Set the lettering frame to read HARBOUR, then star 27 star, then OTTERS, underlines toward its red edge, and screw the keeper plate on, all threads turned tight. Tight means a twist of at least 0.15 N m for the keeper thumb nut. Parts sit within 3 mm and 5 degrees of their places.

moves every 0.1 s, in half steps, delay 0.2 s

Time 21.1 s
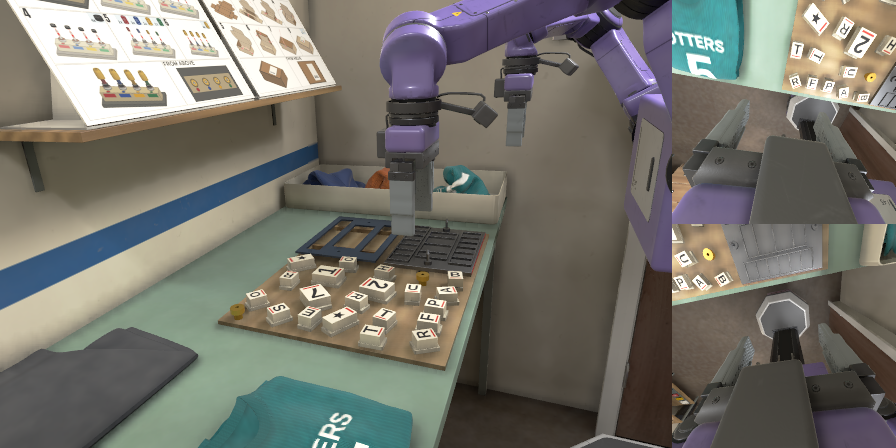C519 R589545492500600500539500592094e651488549 L523554403500600500539500592094e603479419

hold
R500496500 L500496500
R500486500e500486500 L500486500e500486500
R500472500e500472500 L500472500e500472500
R500456500e500456500 L500456500e500456500
R502442499e501446498 L502442499e502448499
R502434499e503442497 L500434500e501442498
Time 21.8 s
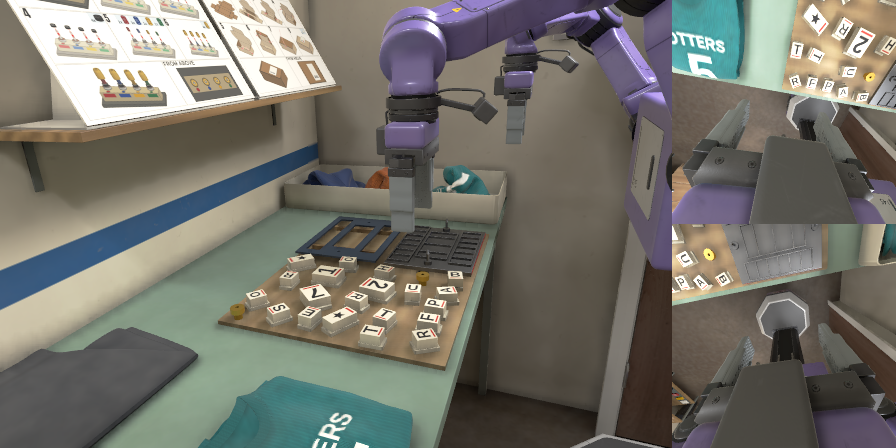C519 R589542492500600500539500592094e651484549 L523551403500600500539500592094e603475419

R500432500e503440497 L500432500e501442498
R500436500e501442498 L500436500e501442498
R500444500e500444500 L500444500e500444500
R500446500e500444500 L500446500e500444500
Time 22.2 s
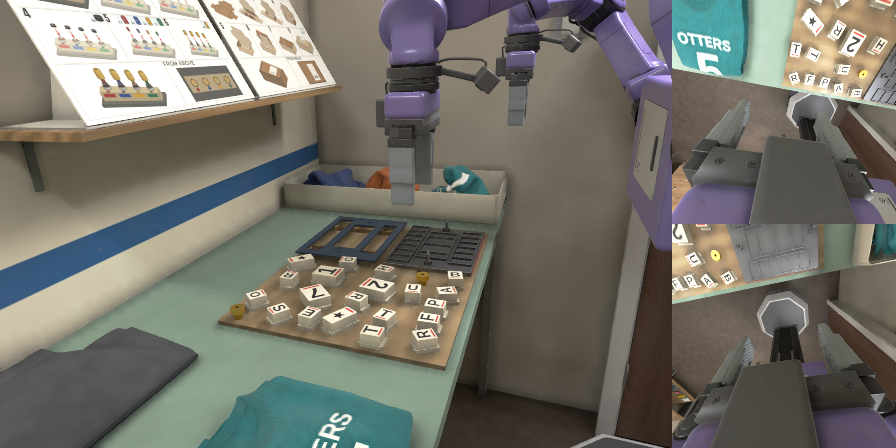C519 R589532492500600500539500592094e651475548 L523541403500600500539500592094e604466419

R500446500e500444500 L500446500e500444500
R500444500e500444500 L500444500e500444500
R500446500e498444501 L500444500e500444500
R500444500e498444501 L500444500e500444500
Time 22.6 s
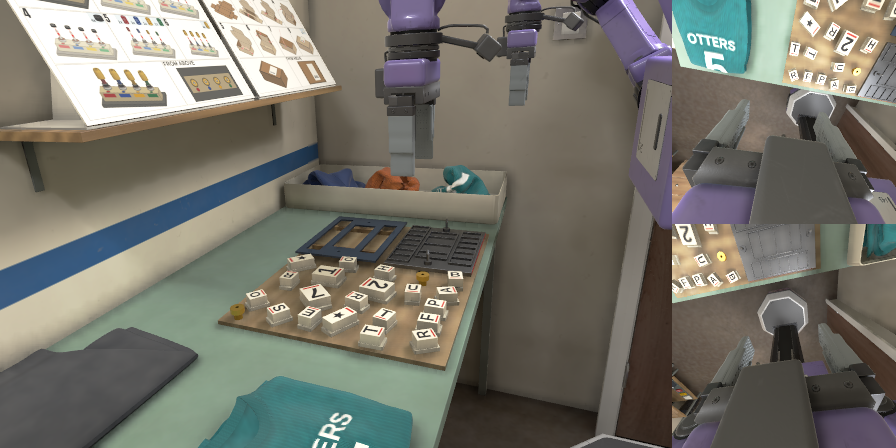C519 R589523492500600500539500592094e651466548 L523532403500600500539500592094e604458419

R500446500e498444501 L500446500e500444500
R500444500e500444500 L500444500e500444500
R500446500e500444500 L500446500e500444500
R500452500e499446502 L500452500e499446502
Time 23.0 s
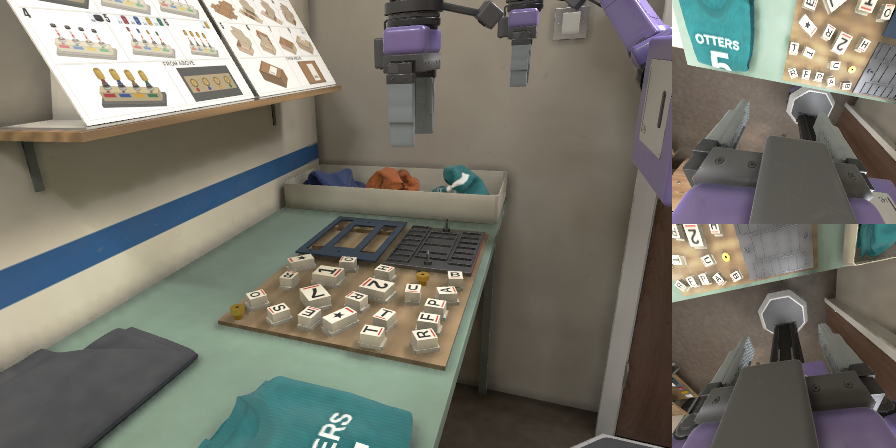C519 R589514492500600500539500592094e651457548 L523523403500600500539500592094e603449419

R500464500e497456503 L500464500e497454503
hold
hold
L500498500
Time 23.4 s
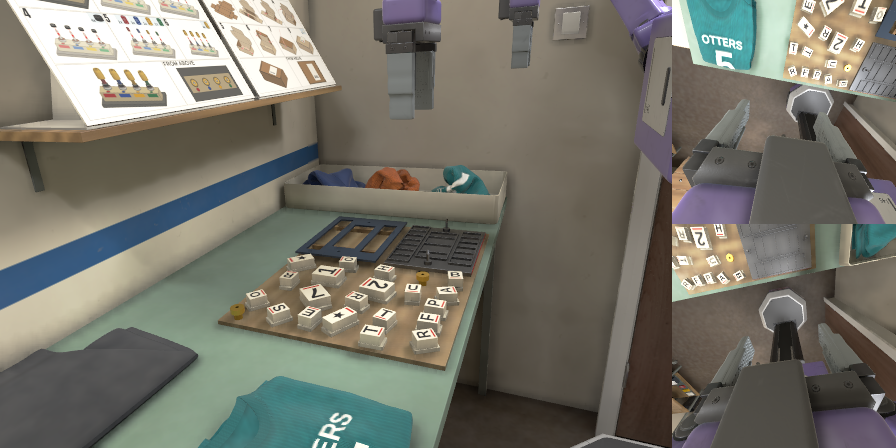C519 R589507492500600500539500592094e651450549 L523516403500600500539500592094e603441419

hold
hold
B501500502
B505500513
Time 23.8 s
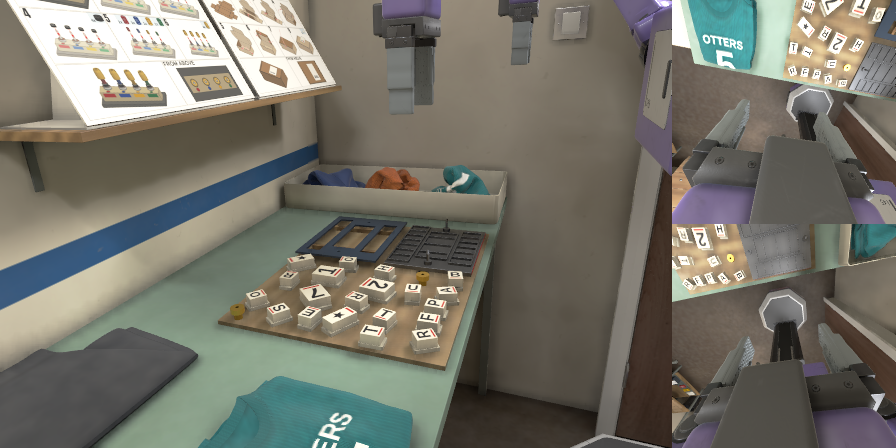C519 R589507492500600500539500592094e651450549 L523516403500600500539500592094e603441419

B513500530
L497502497 B520501547
B525501558
R491502496 B527502563
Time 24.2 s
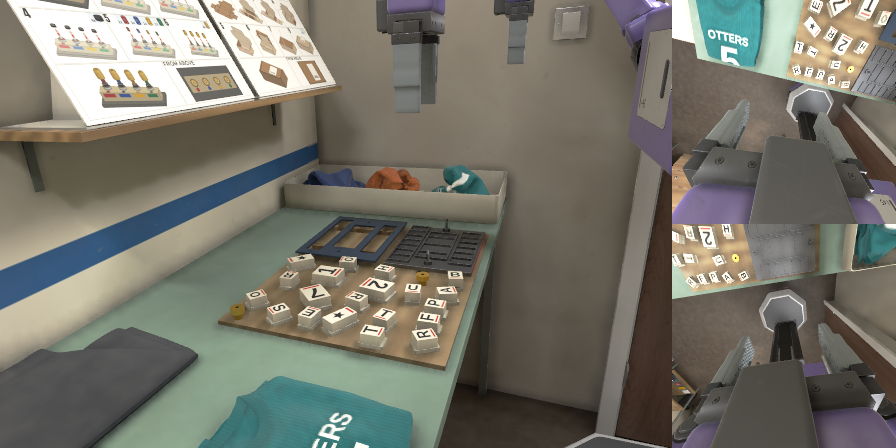C519 R581506488499600500531500595094e638450549 L523515394500600500531500595094e601441416

B526502562
L504498498 B522501554
B517501538
B510500522
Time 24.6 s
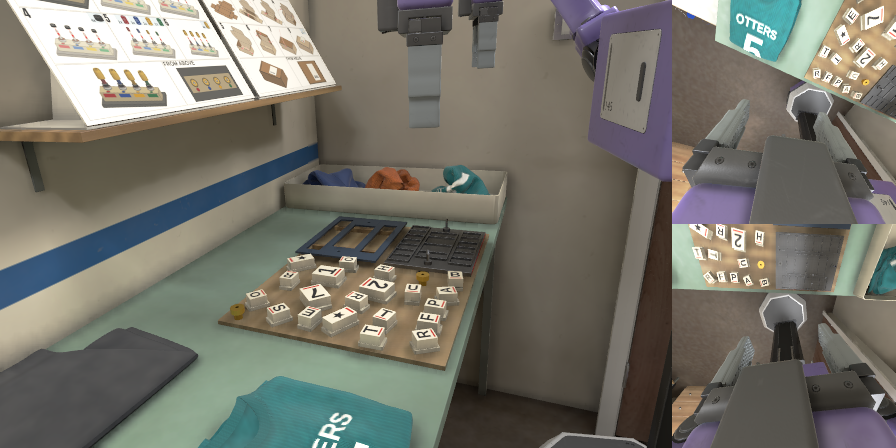C519 R563507475500600500514500599094e609450546 L523516372500600500514500599094e596441408

L504496504 B505500503
R504498506 L502496506 B506500483
B512500465
R498500506 L496500506 B518499450
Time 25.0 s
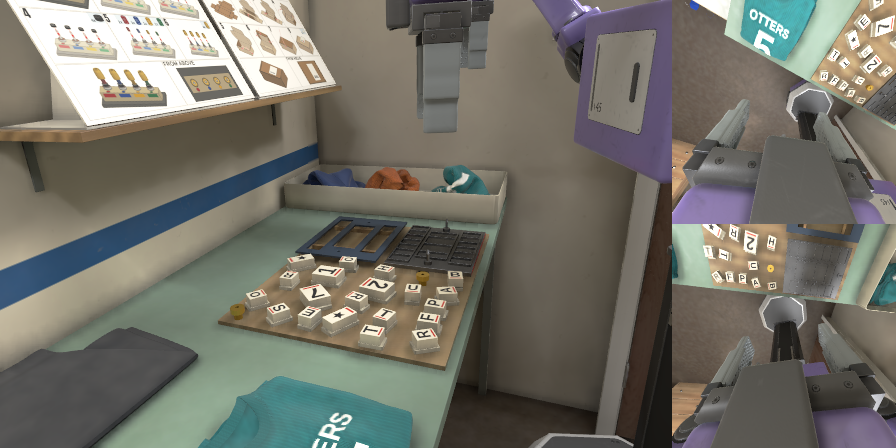C519 R560506473500600500512500599094e603450545 L522516370500600500512500599094e594441407

L490504508 B522499439
R494504506 B524499434
B524499435
B522499440
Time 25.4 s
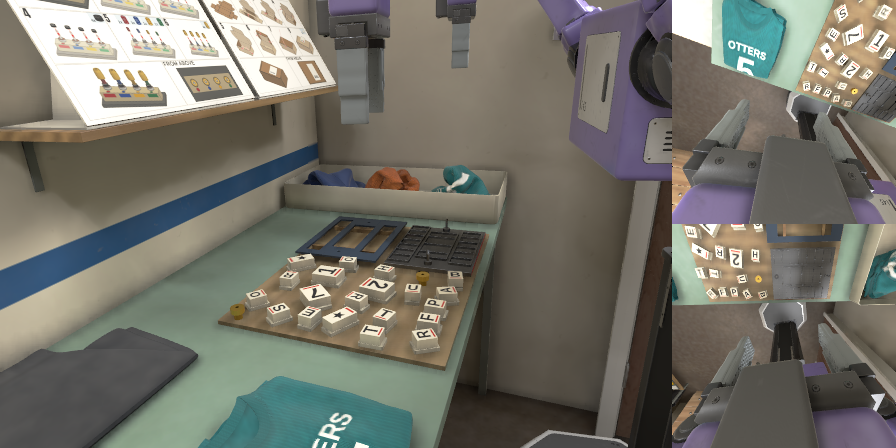C519 R556507490500600500528500596094e612450553 L501516394500600500528500596094e579441419

L506496499 B518499450
R503498497 B512499466
R501498496 B506500484
L503498491
